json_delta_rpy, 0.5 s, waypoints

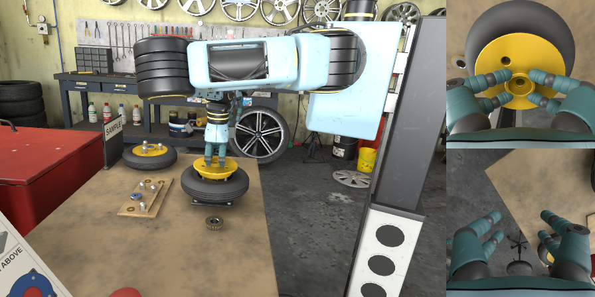R 445 -166 171, 0 0 -100, 3 100 0, 58, tips 18 -37 131, 19 37 131, -19 37 131, -19 -37 131. L 350 105 98, 1 -1 -100, 42 -91 1, 19, tips 19 17 108, 19 -18 108, -19 -18 108, -19 17 108. Base. Camera -8 779 426, 42 -84 -34, -89 -46 5

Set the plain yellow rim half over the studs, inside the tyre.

{"right": {"position": {"x": -0.7, "y": 0.5, "z": 0.0}, "rotation": {"roll": -0.2, "pitch": 0.0, "yaw": 0.1}, "thumb": {"thumb_x": 0.4, "thumb_y": -0.8, "thumb_z": -0.4}, "index": {"index_x": 0.0, "index_y": 0.4, "index_z": 0.0}, "middle": {"middle_x": 0.0, "middle_y": 0.4, "middle_z": 0.0}, "ring": {"ring_x": 0.0, "ring_y": -0.7, "ring_z": 0.0}}, "left": {"position": {"x": -0.3, "y": -0.4, "z": -21.7}, "rotation": {"roll": 0.0, "pitch": -0.1, "yaw": 0.5}, "grip": 0.04, "thumb": {"thumb_x": 0.1, "thumb_y": -14.4, "thumb_z": -12.2}, "index": {"index_x": 0.0, "index_y": 22.6, "index_z": -21.9}, "middle": {"middle_x": 0.0, "middle_y": 22.3, "middle_z": -21.0}, "ring": {"ring_x": 0.0, "ring_y": -21.6, "ring_z": -20.4}}, "base": {"forward": 0.1, "left": 0.0, "turn_left": 0.0}}
